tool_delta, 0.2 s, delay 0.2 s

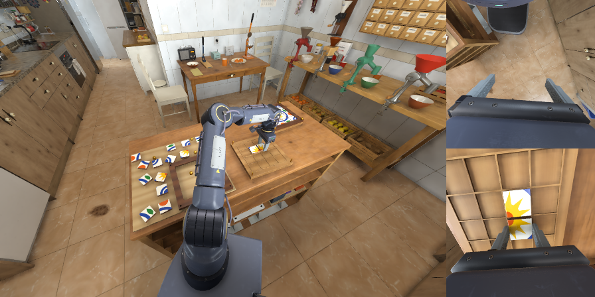R 229 624 603, 0 100 0, -36 0 93, 48. L -462 343 -176, 0 100 0, -20 0 -98, 110. Base. Head -79 47. Camera 666, 0 73 68, 100 0 0

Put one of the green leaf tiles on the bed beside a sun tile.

R500500500500500500515 L500500500 B500500500
